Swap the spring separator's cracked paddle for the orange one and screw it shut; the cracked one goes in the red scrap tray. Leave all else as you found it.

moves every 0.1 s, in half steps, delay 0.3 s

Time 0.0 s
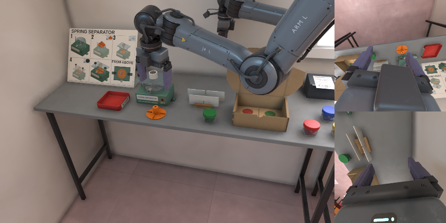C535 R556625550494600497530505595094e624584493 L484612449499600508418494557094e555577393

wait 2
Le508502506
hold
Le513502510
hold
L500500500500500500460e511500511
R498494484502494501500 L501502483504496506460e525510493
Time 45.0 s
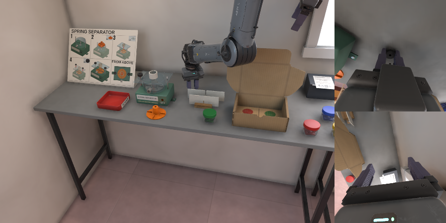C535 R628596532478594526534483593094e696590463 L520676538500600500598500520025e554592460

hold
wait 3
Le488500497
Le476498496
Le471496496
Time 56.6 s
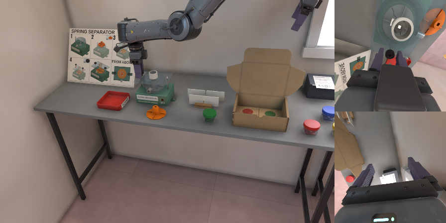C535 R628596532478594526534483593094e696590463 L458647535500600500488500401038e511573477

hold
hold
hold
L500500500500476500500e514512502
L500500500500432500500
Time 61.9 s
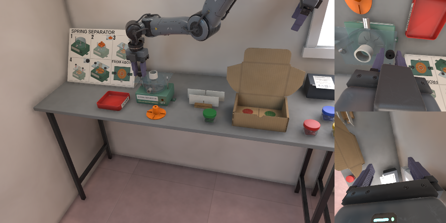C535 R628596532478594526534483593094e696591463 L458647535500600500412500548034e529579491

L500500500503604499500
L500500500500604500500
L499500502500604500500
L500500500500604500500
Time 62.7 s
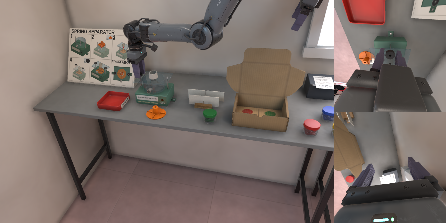C535 R628596533478594526534483593094e696591463 L458647535500600500543500590034e530583482

L500500500501604498500
L500500500501604498500
L499500502500604500500
L500500500500604500500
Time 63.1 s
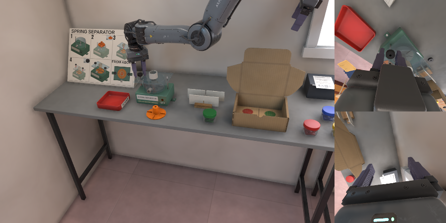C535 R628596532478594526534483593094e696591463 L458647535499600500598501522034e528583480

L500500500500602500500
L500500500500604500500
L500500500500604500500
L500500500501602498500
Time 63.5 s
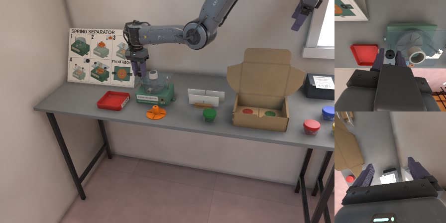C535 R628596532478594526534483593094e696591463 L458647535500600500583500445034e523581479

L500500500501600498500
L500498500500568500500
L501500498498526499500
hold
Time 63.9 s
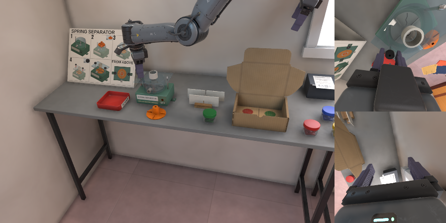C535 R628596532478594526534483593094e696591463 L458647535499600500518500402034e516577478

hold
L499500502502498501486
hold
L500500500
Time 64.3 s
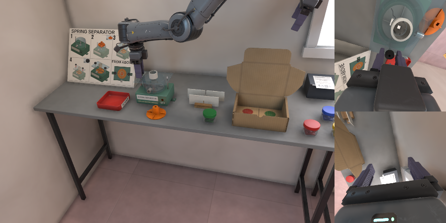C535 R628596532478594526534483593094e696591463 L458647535500600500487499401034e512574477

hold
hold
hold
hold
hold
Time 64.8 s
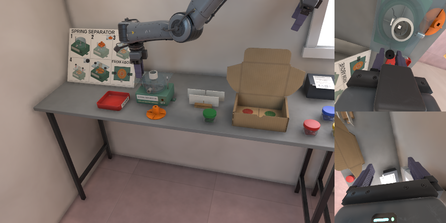C535 R628596532478594526534483592094e696591463 L458647535500600500488500401034e512574477

hold
hold
L501500498498496499492
L500500500500464500500
L500500500500422500500
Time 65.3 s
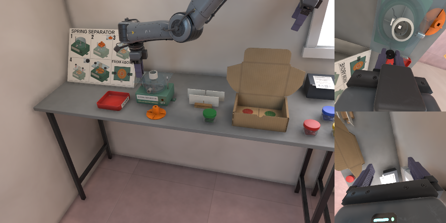C535 R628596533478594526534483592094e696591463 L458647535500600500488500401025e512574477

L500500500500400500500
L500500500500394500500
L500500500500394500500
L500500500501394498500
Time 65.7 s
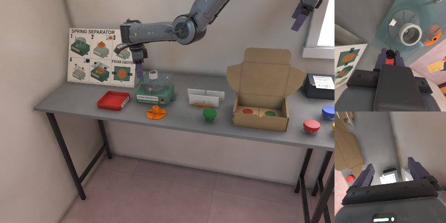C535 R628596532478594526534483592094e696591463 L458647535499600500527500404025e515576478

L500500500501396498500
L500500500500396500500
L500500500500396500500
L500500500500396500500
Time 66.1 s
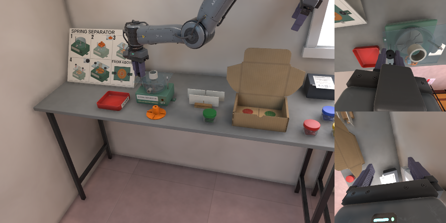C535 R628596532478594526534483592094e696591464 L458647535500600500583500445025e522580479

L500500500500396500500
L500500500500396500500
L500500500502396501500
L498500499502396501500
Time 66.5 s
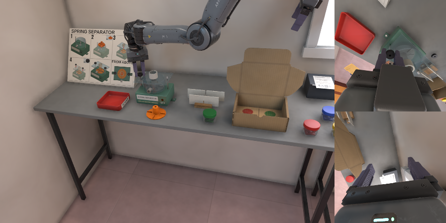C535 R628596533478594526534483592094e696591464 L458647535500600500595500531025e527582480

L498500499500396500500
L498500499500396500500
L498500499500396500500
L500500500500396500500
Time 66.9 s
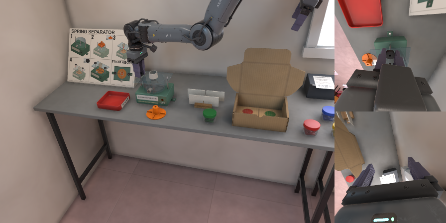C535 R628596533478594526534483592094e696591463 L458647535500600500552500585025e530583481

L498500499500394500500
L498500499500396500500
L498500499500396500500
L498500499500396500500
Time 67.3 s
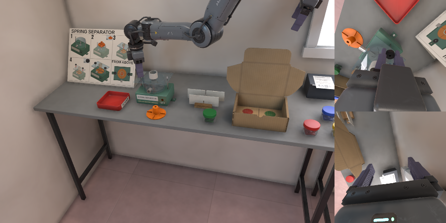C535 R628596533478594526534483592094e696591463 L458647535500600500465500594025e530582484

L498500499500396500500
L498500499500396500500
L498500499500396500500
L498500499500400500500
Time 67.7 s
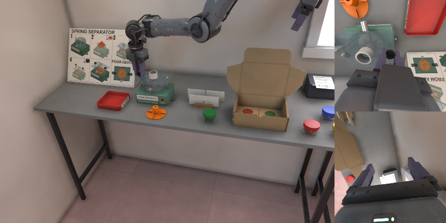C535 R628596533478594526534483592094e696591463 L458647535500600500408500539025e529579490

L498500499500432500500
L500500500500474500500
hold
hold
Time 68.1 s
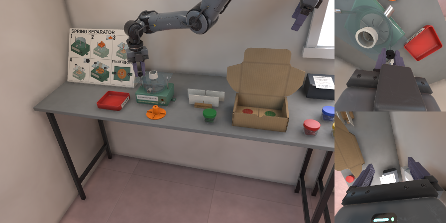C535 R628596533478594526534482592094e696591463 L458647535500600500406500466025e528574499

L498500499500502500510
L498500499500502500508
hold
hold
hold
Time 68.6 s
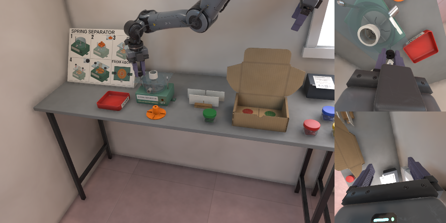C535 R628596532478594526534483593094e696591463 L458647535500600500408500461025e528573501

hold
L502500501500502500500
L500500500500536500500
L500500500500578500500
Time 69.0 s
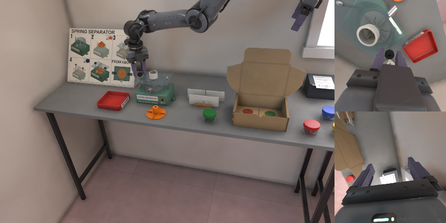C535 R628596532478594526534483593094e696591463 L457647535500600500408500461035e528573501

L500500500500600500500
L500500500500604500500
L500500500501604498500
L500500500501604498500
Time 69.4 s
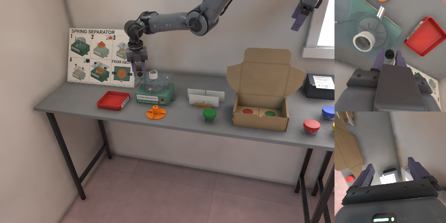C535 R628596532478594526534483593094e696591463 L458647535500600499400500499033e528575498

L500500500502604501500
L500502500502604501500
L501502498500602500500
L500500500500604500500
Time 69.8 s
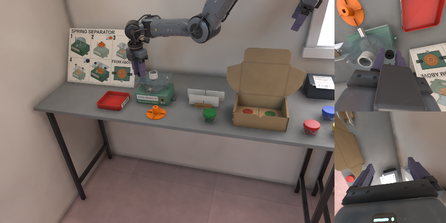C535 R628596532478594526534483593094e696591463 L457647535500600499431500572033e529579490

L500500500500604500500
L500500500501604498500
L500500500501602498500
L499498502500602500500
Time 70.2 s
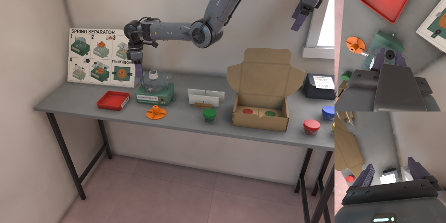C535 R628596532478594526534483593094e696591463 L458647535499600500504500600033e530582484

L500500500500604500500
L500500500500604500500
L500500500500604500500
L500500500500604500500
